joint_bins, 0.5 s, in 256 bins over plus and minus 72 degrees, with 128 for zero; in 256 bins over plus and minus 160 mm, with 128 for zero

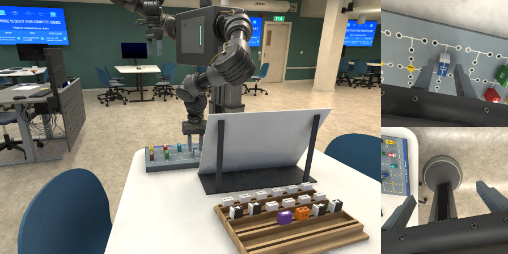R joints 119 15 -79 143 -76 31 -135, 300 -99 455, 0 0 -100, 0 -100 0, 110. L joints 60 47 -108 123 -65 -38 48, 302 292 64, 0 0 -100, 93 -37 0, 36. Torso joints 830. Base. Camera 817 1072 479, -50 -80 -32, -85 53 0

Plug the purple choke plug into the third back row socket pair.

128 128 128 128 128 128 128 255 146 132 132 105 126 158 81 84 128 128 128 128
